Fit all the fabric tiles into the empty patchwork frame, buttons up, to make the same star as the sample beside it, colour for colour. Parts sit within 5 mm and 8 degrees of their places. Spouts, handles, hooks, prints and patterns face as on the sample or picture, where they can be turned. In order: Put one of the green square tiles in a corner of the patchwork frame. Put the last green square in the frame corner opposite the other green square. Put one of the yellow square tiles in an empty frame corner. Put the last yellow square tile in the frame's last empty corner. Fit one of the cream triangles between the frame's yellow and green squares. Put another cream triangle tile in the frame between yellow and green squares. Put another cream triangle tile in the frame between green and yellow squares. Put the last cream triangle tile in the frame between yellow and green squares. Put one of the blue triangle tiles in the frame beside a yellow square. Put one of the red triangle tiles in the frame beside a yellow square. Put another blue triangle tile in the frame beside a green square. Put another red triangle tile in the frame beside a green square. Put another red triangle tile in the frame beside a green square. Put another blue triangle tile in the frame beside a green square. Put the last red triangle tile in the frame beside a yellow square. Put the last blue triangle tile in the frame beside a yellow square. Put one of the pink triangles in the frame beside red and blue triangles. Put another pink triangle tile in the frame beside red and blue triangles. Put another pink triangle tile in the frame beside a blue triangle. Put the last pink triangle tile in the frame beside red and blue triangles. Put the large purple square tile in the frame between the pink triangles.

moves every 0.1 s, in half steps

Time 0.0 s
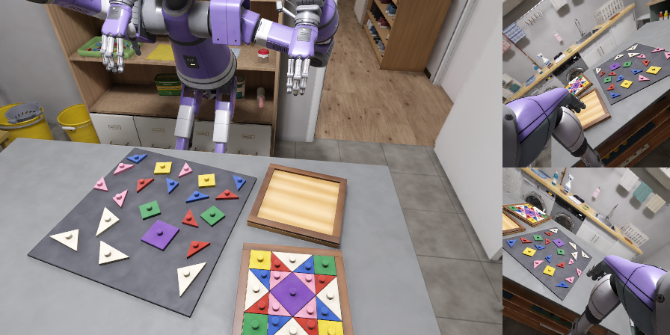C541 R411593467500600500481500402096t515488623i521606624m504606625r487607622e342553507 L528601454500600500519500598096t515512623i521394624m504394625r487393622e557607522

hold
B501501500
B503504501
B505508501
B507513502
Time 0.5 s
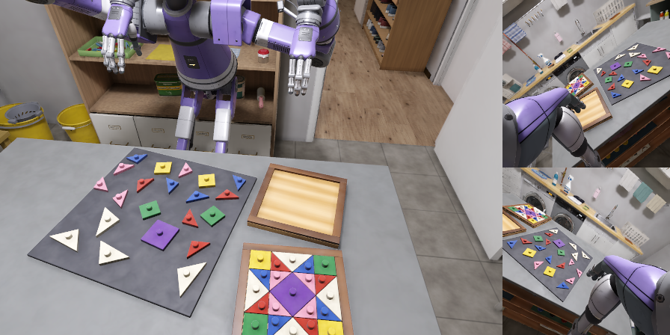C541 R412593466500600500481500402096t515488623i521606624m504606625r487607622e343553505 L530601453500600500519500598096t515512623i521394624m504394625r487393622e558607521

B510517503
B512520503
B514523504
B516527504
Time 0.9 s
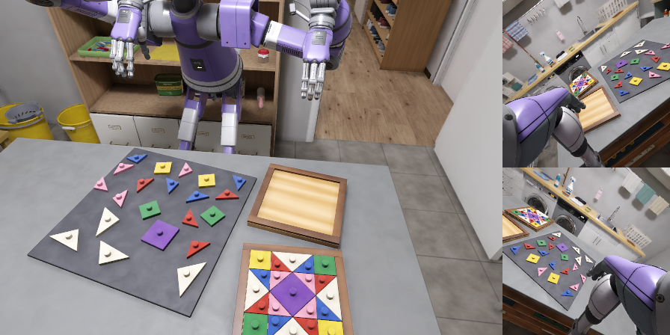C541 R421593459500600500482500402096t515488623i521606624m504606625r487607622e351553498 L538601447500600500518500598096t515512623i521394624m504394625r487393622e566607515

B518530505
B520532505
B521534506
B522536506
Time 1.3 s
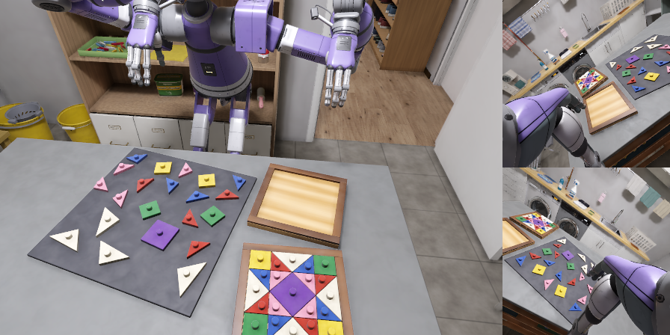C541 R433593449500600500483500401096t515488623i521606624m504606625r487607622e365553485 L551601439500600500517500599096t515512623i521394624m504394625r487393622e579607506

B522536506
B523537506
B522538506
B522538506
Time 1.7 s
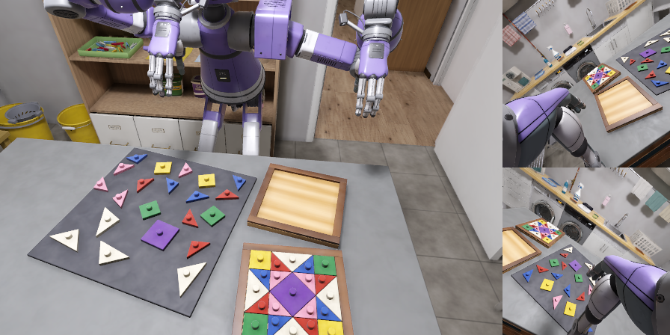C541 R449593436500600500485500401096t515488623i521606624m504606625r487607622e380553471 L567601428500600500515500599096t515512623i521394624m504394625r487393622e594607496

B523537506
B522536506
B521535505
B520533505
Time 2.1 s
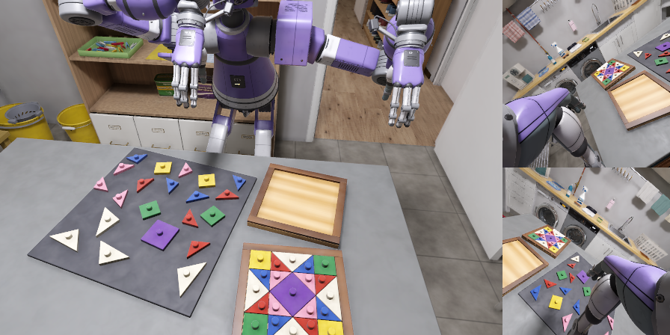C541 R466593424500600500487500401096t515488623i521606624m504606625r487607622e396553458 L584601418500600500513500599096t515512623i521394624m504394625r487393622e609607486

B518530505
B516526505
B514523504
B512520503
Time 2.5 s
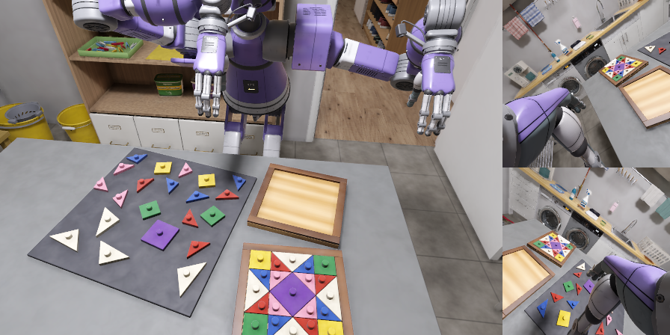C541 R480593413500600500489500401096t515488623i521606624m504606625r487607622e408553448 L598601409500600500512500599096t515512623i521394624m504394625r487393622e621607479

B510517502
B508513502
B506509502
hold
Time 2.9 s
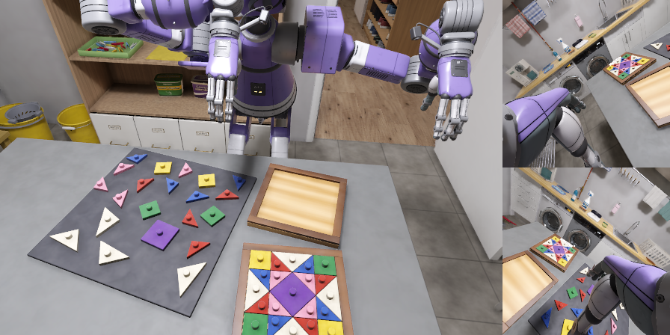C541 R487593409500600500489500401096t515488623i521606624m504606625r487607622e414553443 L605601405500600500511500599096t515512623i521394624m504394625r487393622e627607476

hold
hold
hold
hold
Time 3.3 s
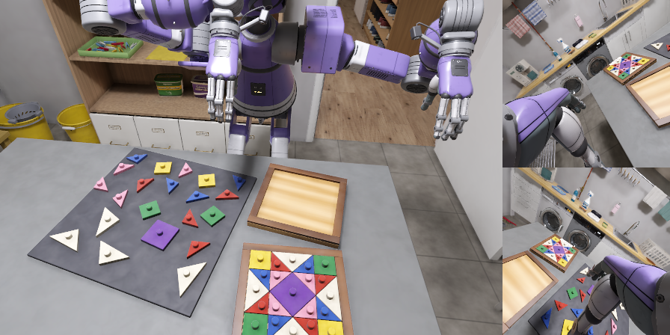C541 R486593409500600500489500401096t515488623i521606624m504606625r487607622e414553443 L604601406500600500511500599096t515512623i521394624m504394625r487393622e627607476

hold
hold
hold
Rm500499500
Ri498500500m500485500r500492501
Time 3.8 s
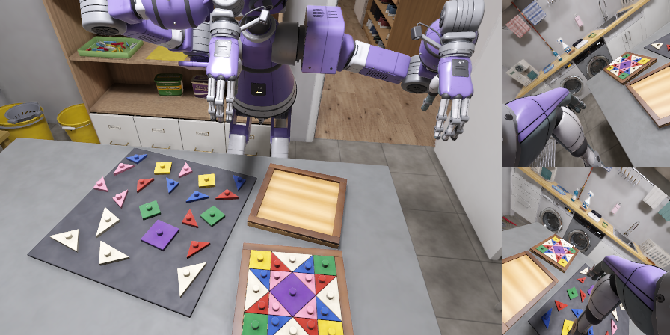C541 R487593409500600500489500401096t515488623i521606624m504606625r487607622e414553443 L605601405500600500511500599096t515512623i521394624m504394625r487393622e627607476

Ri496500500m500453485r500462496
Ri495500500m501445465r502437471
Rm502457453r502446450
Ri498500500m502481463r503471453
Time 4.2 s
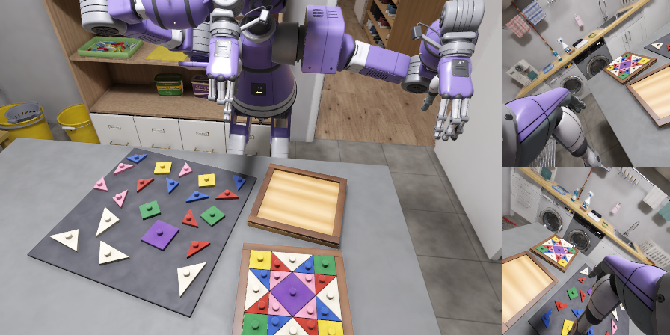C541 R487593409500600500489500401072t515488623i516604624m505546585r489541585e414553443 L605601405500600500511500599096t515512623i521394624m504394625r487393622e627607476

Rr501495472
hold
Rr500501495
R497504497t500505501i499495501 L499502498500502500500t500495501i500505501m500506500r500506500
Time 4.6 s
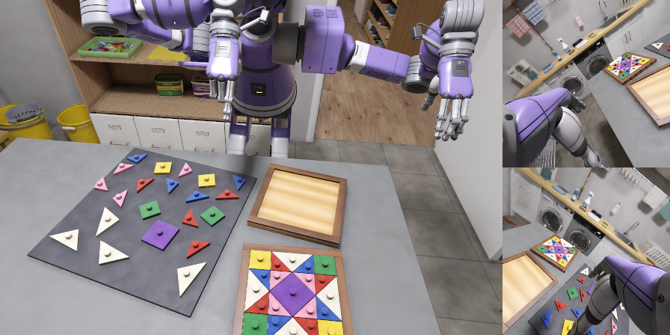C541 R487593409500600500489500401071t515488623i516605624m506543574r490540567e414553443 L605601405500600500511500599096t515512623i521394624m504394625r487393622e627607476

R487512494t500511501i499489501 L497506495500506500500t500489501i500511501m500511500r500511500
R474522487t500512501i500488501 L496510493500510500500t500489501i500512501m500512500r500512500
R464530480t500513500i500487500 L492514490500514500500t500488500i500512500m500512500r500512500
R453540475t500512500i500487500 L489520487500520500500t500488500i500511500m500512500r500512500
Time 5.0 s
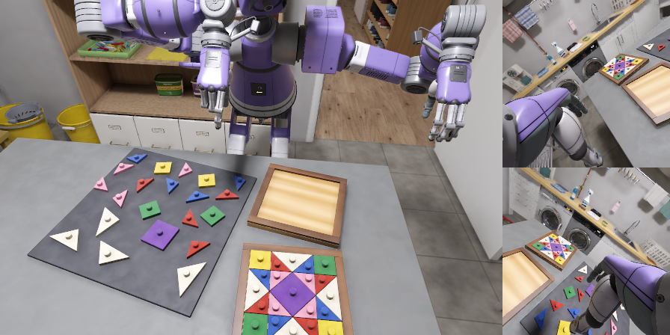C541 R480598405500600500489500401049t515503624i515589625m506543574r490540566e410557444 L603603404500600500520500598074t515498624i521410626m504409625r488408622e627607476

R447546473t500513500i500487500 L488524484500522500500t500488500i500511500m500512500r500512500
R443548472t500514500i500487500 L488524482500522500500t500487500i500511500m500512500r500512500
R443548472t500512500i500488500 L488524482500524500500t500489500i500512500m500512500r500512500
R443550472t500510500i500488500 L488524482500524500500t500490500i500512500m500512500r500512500
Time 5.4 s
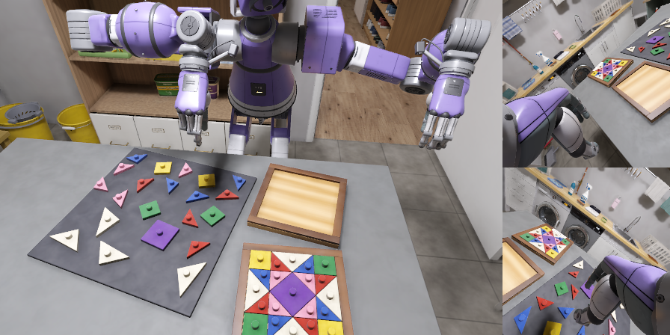C541 R468609399500600500489500401025t515518624i515574625m506543574r490540566e400567448 L601609400500600501537499593044t515483624i521424626m504424625r488424622e627608475

R444548470t500509500i500495500e463534529 L488524482500524500500t500491500i500511500m500511500r500511500
R442548470t500507500i500495500e467532531 L488524482499524502500t500491500i500506500m500505500r500505500
R442548470t500503499i500494499e469530531 L488524482498524501500t500497500i500504500m500504500r500504500
R444548470t502516495i503479494m500500498r500500498e474530528 L488524482498524499500t500497500
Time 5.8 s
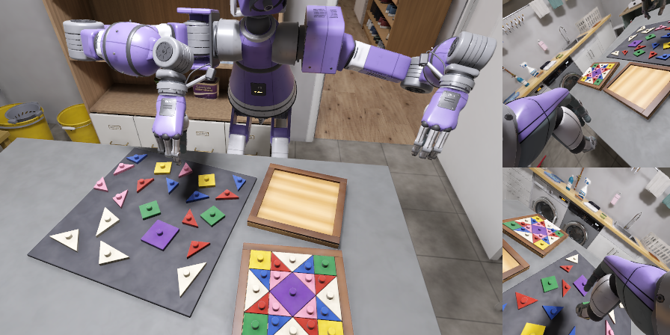C541 R455620392500600500489500401014t515526624i515566625m506543574r490540566e393574454 L598614396500600500554500584028t515475624i521433626m504432625r488432622e627607475

R444548470t499500500i500499500m500501500r500500501 L486522484500522500500t500493498i500506499m500504499
R445548473t501514497i502489497m500501499r500500499 L488522484500522500500t500498500i500500499m500501500
R449544474t499494502i498511503m500500501r500500501 L490520483500522500500i500499500
R455540476m500500501 L490520485500520500500
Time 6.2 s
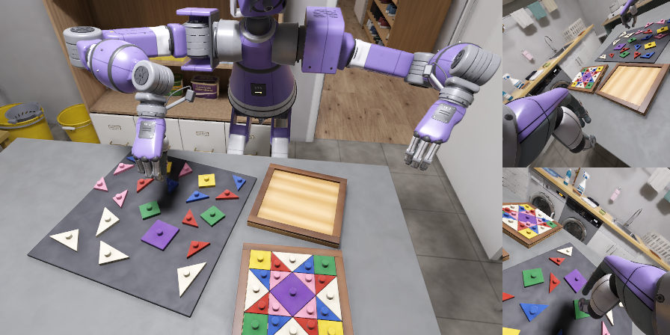C541 R444630386500600500489500401004t516533623i516560624m506544574r490540565e388581459 L595619392500600500567500574024t515473624i521434625m504434625r488433622e628602473

R464530480 L490516489500514500500m500499500
R473524486 L494512492500512500500
R480516490 L497508495
R489508495 L499504498498504501500
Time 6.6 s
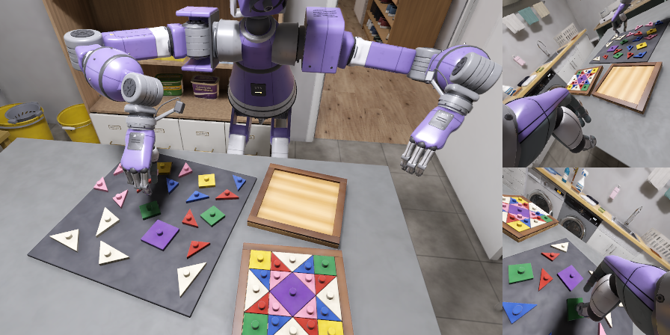C541 R438634383500600500489500401013t515527624i515567625m506544575r490540566e387584461 L594621391500600500573500569025t515473624i521433625m504433625r488433622e628598472

hold
L500500500500500500500
hold
L500500500
hold
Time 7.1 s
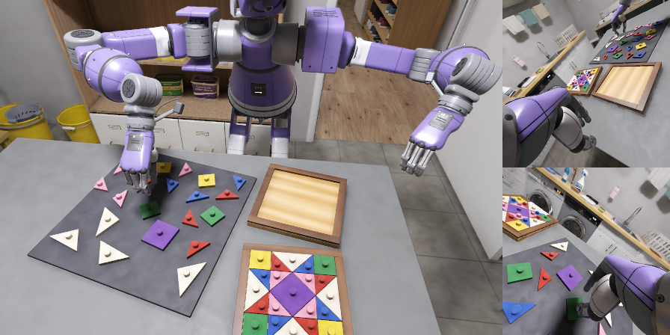C541 R438635383500600500489500401013t515527624i515567625m506544575r490540566e387584462 L594621391500600500573500568025t515473624i521433625m504433625r488433622e628598472

R500500500500498500500
R500500500500490500500
R498500499500482500500
R496500499500474500500
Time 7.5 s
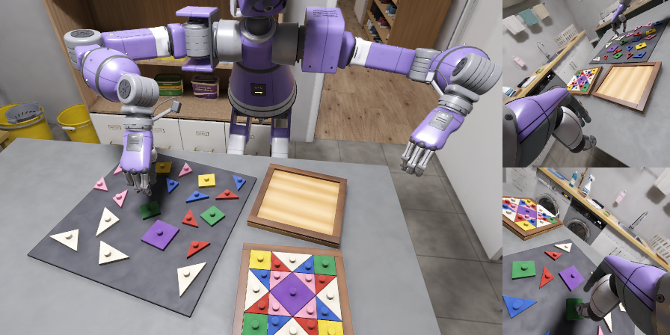C541 R438635383500600500499500400013t515527624i515567625m506544575r490540566e386584463 L594621391500600500573500568025t515473624i521433625m504433625r488433622e628598472

R496500499500470500500
R495500497500466500500
R495500497500466500500e495496511
R494500498500466500500
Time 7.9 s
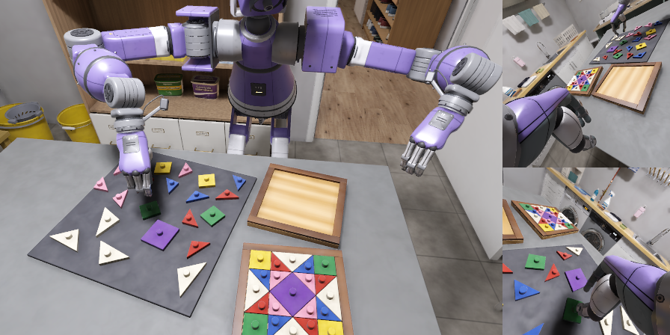C541 R437635383500600500521500402013t515527624i515567625m506544575r490540566e385585465 L594621391500600500573500568025t515473624i521433625m504433625r488433622e628598472

R494498498498466499500
R494508498500468500500
R494518498500468500500
R494528498500466500500
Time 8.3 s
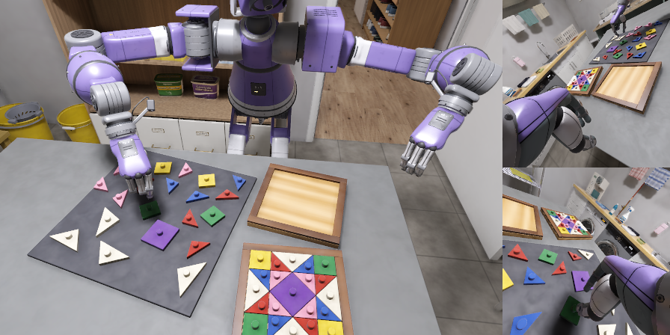C541 R436637383500600500548500412013t515527624i515567625m506544575r490540566e384586467 L594621391500600500573500568025t515473624i521433625m504433625r488433622e628598473

R495530497500466500500
R494530498500466500500
R496528499500464500500
R496522499500466500500
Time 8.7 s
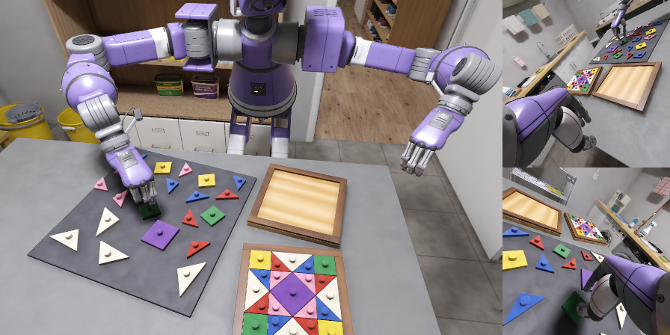C541 R435643382500600500569500427013t515527624i515567625m506544575r490540566e385589465 L594621391500600500573500568025t515473624i521433625m504433625r488433622e628598473

R496516499500470500500
R498514499500476500500
R500510500500484500500
R500508500
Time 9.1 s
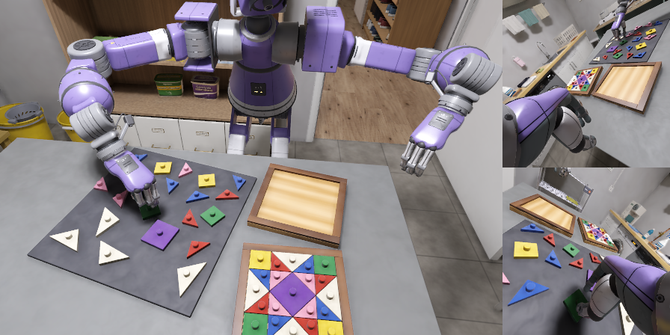C541 R434646382500600500579500439013t515527624i515567625m506544575r490540566e386591463 L594621391500600500573500568025t515473624i521433625m504433625r488433622e628598473

R498504499500498500500e501494498
hold
hold
hold
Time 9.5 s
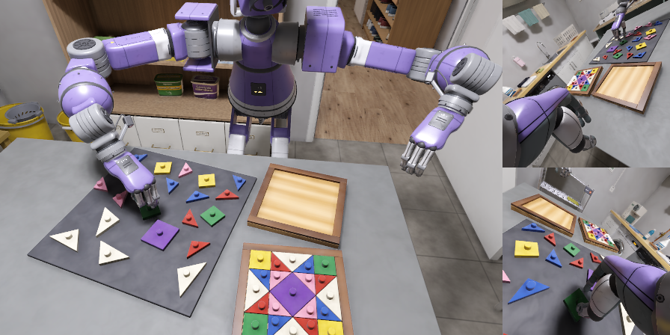C541 R434646382500600500579500439013t515527624i515567625m506544575r490540566e386591462 L594621391500600500573500568025t515473624i521433625m504433625r488433622e628598473

R499512498t500504500i500495500
R499524498
R498524499i500495500
R500516500t500503500i501495500
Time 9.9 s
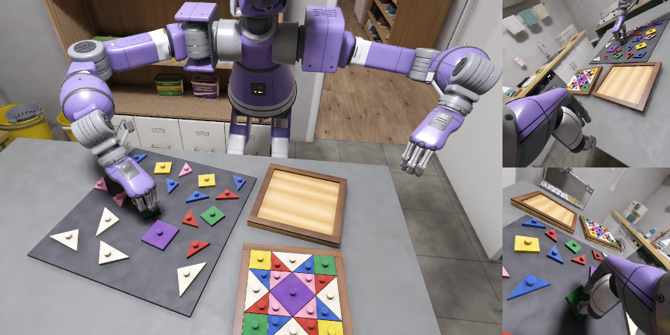C541 R434650382500600500579500439007t515531624i515562625m506544574r490540566e386592462 L594621390500600500573500568025t515473624i521433625m504433625r488433622e628598473

Rt500503500i501495500
Ri501495500
Rt500498500i501495500
Rt500499500i500497500
Rt500505499i500495498m500500499r500500499
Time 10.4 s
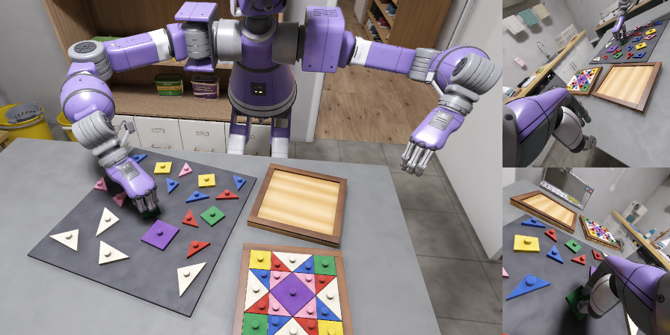C541 R434651381500600500579499439005t515531624i516557626m506544574r490540566e386592462 L594621391500600500573500568025t515473624i521433625m504433625r488433622e628598473

R500500500i500494498m500500497r500500497
R500486500t500507499i501494498
R504470499500504500500m500500497r500500497
R521460499500510500500m500500497r500500497
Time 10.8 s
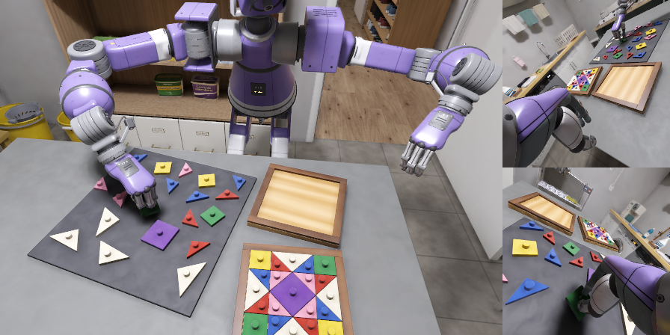C541 R435646381500600500578500437003t515532624i516557626m506544571r490540562e386592462 L594621391500600500573500568025t515473624i521433625m504433625r488433622e628598472

R539460500500516500500m500500497
R561474498500522500500m500500497r500501498
R580490496500524500500e516480471
R594496496500524500500t501506498m500500497r500501498e523480461
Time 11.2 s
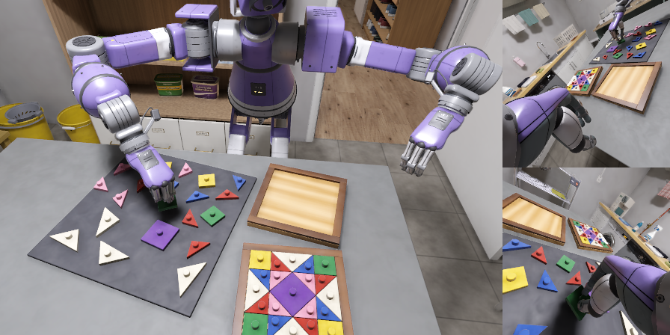C541 R450642381500600500567500426003t515532624i516557626m506544568r490541560e388588459 L594621391500600500573500568025t515473624i521433625m504433625r488433622e628598473

R602498496500526500500e532482451
R604500497500526500500
R607500495500526500500
R604502497501526498500
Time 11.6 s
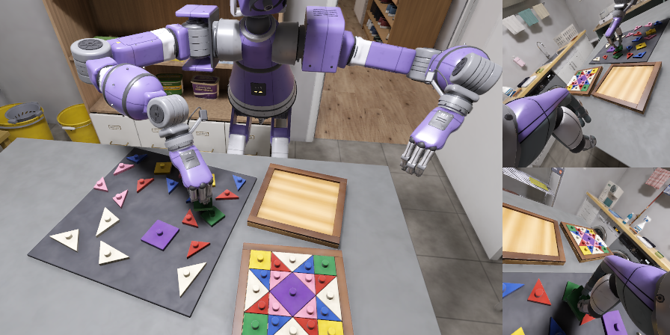C541 R472642380499600500552500414003t515532624i516557626m507544566r490542559e397585446 L594621391500600500573500568025t515473624i521433625m504433625r488433622e628598473

R606500497501526498500e568496433
R604500497500526500500e578490434
R602498496498526499500
R597498495498526499500
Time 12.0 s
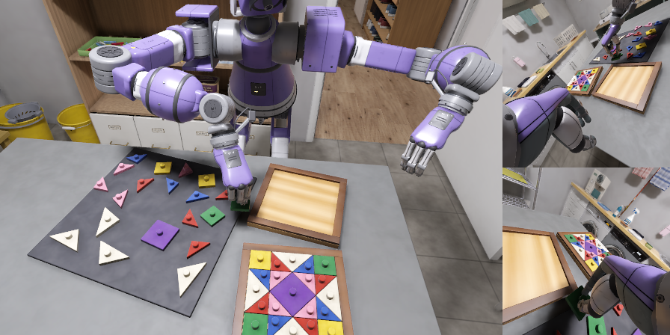C541 R495642380500600500534500406003t515532624i516557626m507544566r490542559e414584432 L594621391500600500573500568025t515473624i521433625m504433625r488433622e628598473

R585504498500526500500
R569504498500524500500e573500466
R552510499500520500500e558502476
R530512498498514499500e537502487
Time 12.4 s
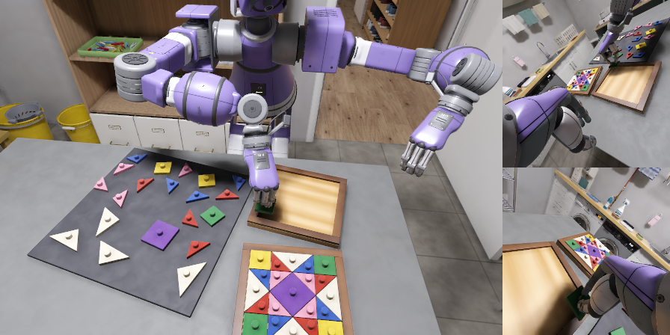C541 R508643380500600500519500402003t515532624i516557626m507544566r490542559e431585424 L594621391500600500573500568025t515473624i521433625m504433625r488433622e628598472

R515514498498508499500e520506493
R506510500
hold
hold
hold
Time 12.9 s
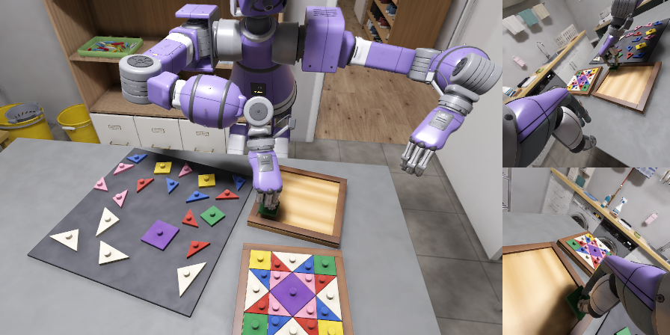C541 R511645379500600499516499401003t515532624i516557626m507544566r490542559e434586423 L594621391500600500573500568025t515473624i521433625m504433625r488433622e628598472

R498504499501502498500
R501508498499504498500
R501514498
R500516500
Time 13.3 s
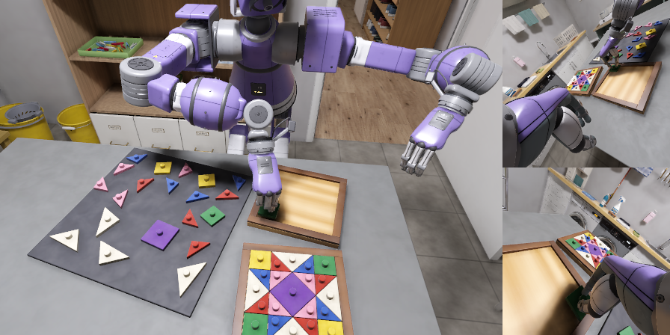C541 R511647379501600499514499401003t515532624i516557626m507544566r490542559e434587423 L594621391500600500573500568025t515473624i521433625m504433625r488433622e628598472

R497512497
R495506497
hold
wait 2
R500502500t500503499i500497499
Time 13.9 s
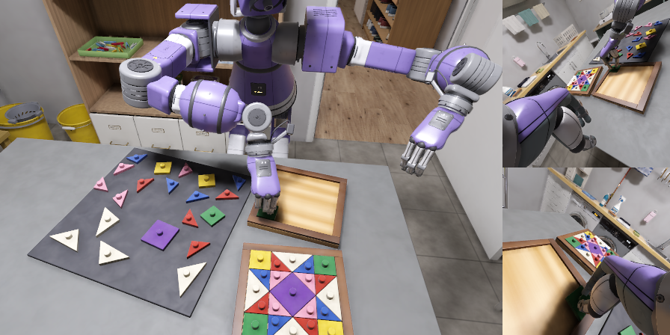C541 R510648379501600499514499401003t515532624i516557626m507544566r490542559e433588423 L594621391500600500573500568025t515473624i521433625m504433625r488433622e628598472

Rt499500500i500499500
Rt500499500i500501500
Rt500498500i500502500
Ri500503500
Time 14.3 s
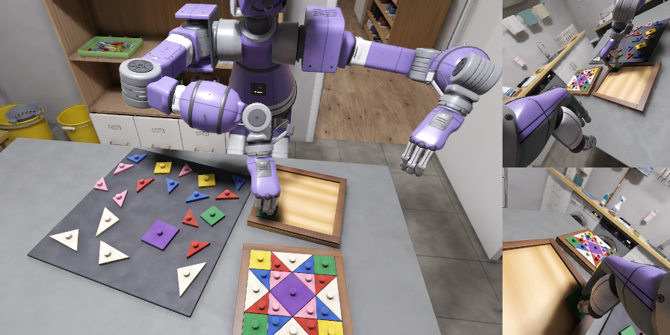C541 R510649379501600499514499401005t515531624i516558626m507544566r490542559e433588423 L594621391500600500573500568025t515473624i521433625m504433625r488433622e628598472

Rt501497500i500503500
Rt500495500i499508500m500500502r500499503
R500498500t500497500m500499505r500499505
R500486500r500499505
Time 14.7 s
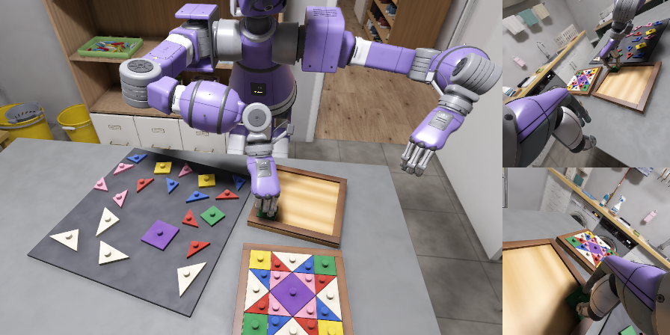C541 R510648379501600499514499401013t515527624i515564626m507544568r490541561e433588423 L594621391500600500573500568025t515473624i521433625m504433625r488433622e628598472

R496474501m500500505r500500504
R484472500500498500500m500500502r500500503
R468476498m500500502
R449486499500498500500m500500502e454484519
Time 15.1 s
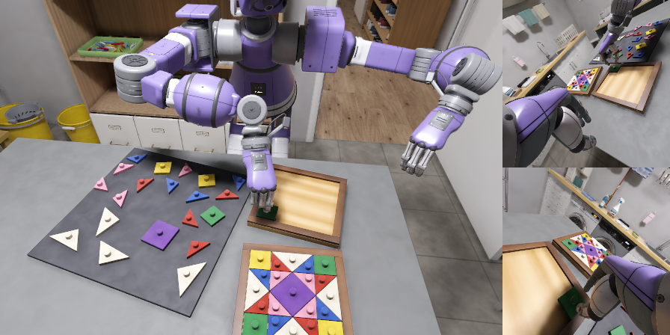C541 R506643378501600499515498401014t515527624i515567626m507543572r490540566e429585424 L594621391500600500573500568025t515473624i521433625m504433625r488433622e628598472

R432494498502496501500
R420498497502496501500
R416502496502496501500
R420504497
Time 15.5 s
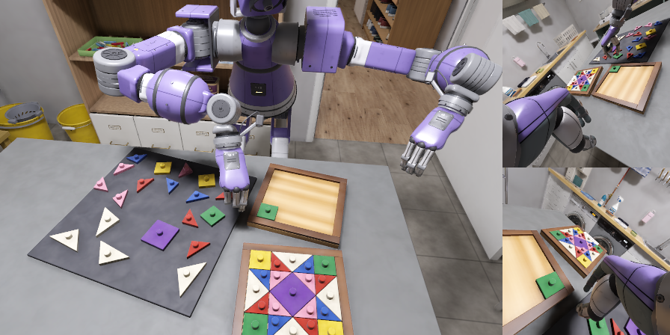C541 R490642378501600499518499402014t515527624i515567626m507543574r490540566e415585431 L594621391500600500573500568025t515473624i521433625m504433625r488433622e628598472

R426506497500496500500e447500537
R443512497e461498531
R455518496501498502500e474506520
R473520499501498502500e482510514
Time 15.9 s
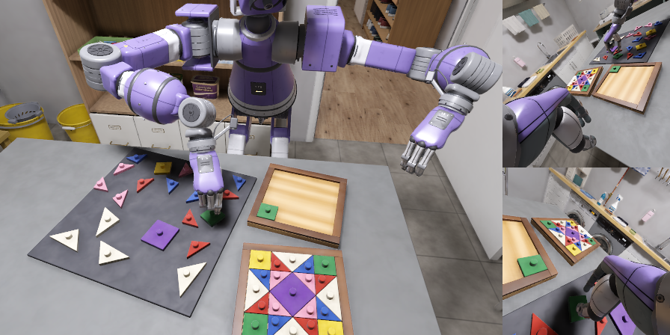C541 R477645377500600500520500402014t515527624i515567626m507543574r490540566e406585438 L594621391500600500573500568025t515473624i521433625m504433625r488433622e628598473

R487516501
R496504499
hold
hold
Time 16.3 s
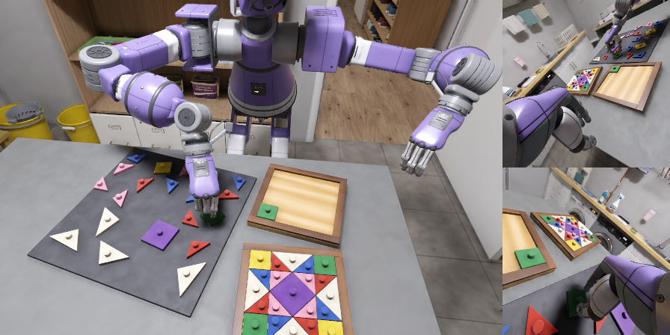C541 R475647377500600500520500402014t515527624i515567626m507543574r490540566e405586439 L594621391500600500573500568025t515473624i521433625m504433625r488433622e628598473

R500512500t500502500i500496499
R500520500t500505500i500494500
R500520500
R500512500t500504500i500495500
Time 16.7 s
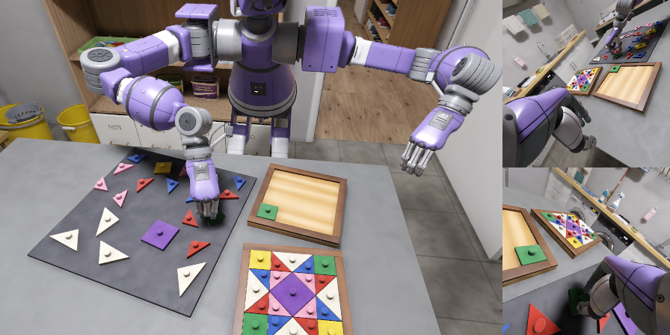C541 R475650377500600500520500402009t515529624i515563626m507543574r490540566e405588439 L594621391500600500573500568025t515473624i521433625m504433625r488433622e628598473

R500508500t500504500i501494500
Rt500504500i501494500
Rt500504500i501493500
Rt500501500i500496499
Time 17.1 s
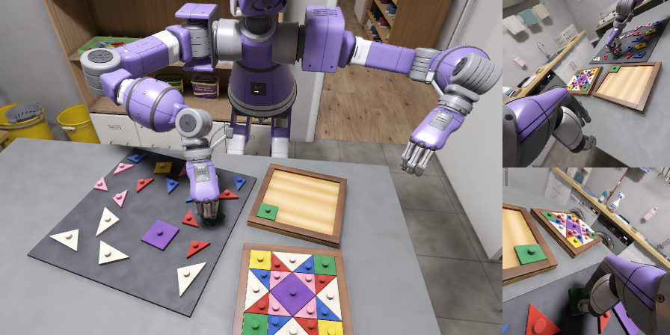C541 R475651377500600500520500402003t515533625i516559626m507543574r490540566e405589439 L594621391500600500573500568025t515473624i521433625m504433625r488433622e628598473

Rt501505498i501492497m500500499r500500499
R499502502t501506498m500500497r500500497
R501486502t501508498i502491497
R505470503500498500500i501492498m500500497r500500497
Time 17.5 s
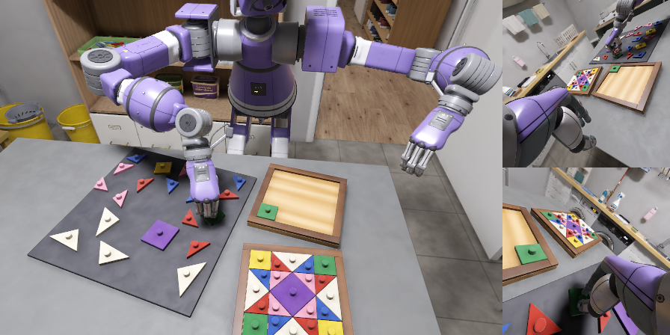C541 R475650377500600500520500402003t515533624i516557626m507543572r490541564e405588439 L594621391500600500573500568025t515473624i521433625m504433625r488433622e628598473

R519460505500494500500m500500497r500500497
R535462509500490500500m500500497e513476489
R556474517500488500500e526480480
R570488523500486500500m500500497r500501498e536490474
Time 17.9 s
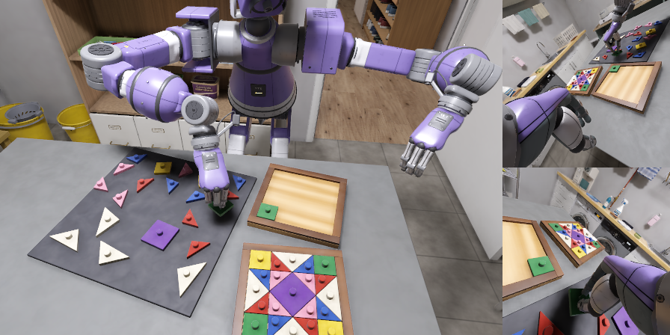C541 R480643379500600500525500403002t515533624i516557626m507543569r490541561e408584436 L594622391500600500573500568025t515473624i521433625m504433625r488433622e628598472

R585494525500486500500e544494468
R592502527501486498500e553500464
R594502529500486500500e559504464
R594498529500486500500e565500466
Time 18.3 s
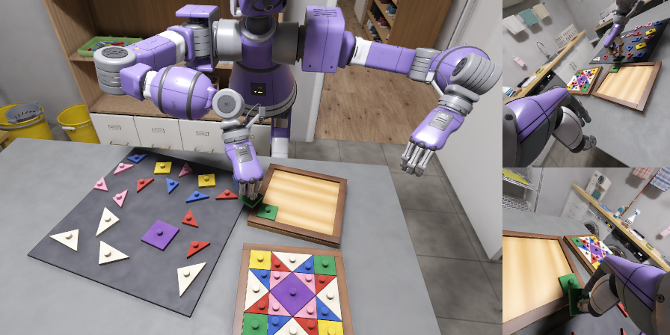C541 R501642385500600500537500407002t515533625i516557626m507544566r490542559e419583429 L594621390500600500573500568025t515473624i521433625m504433625r488433622e628598472

R594502529500486500500e573498468
R596500528501486498500e572498472
R594500529501486498500
R592500529500486500500
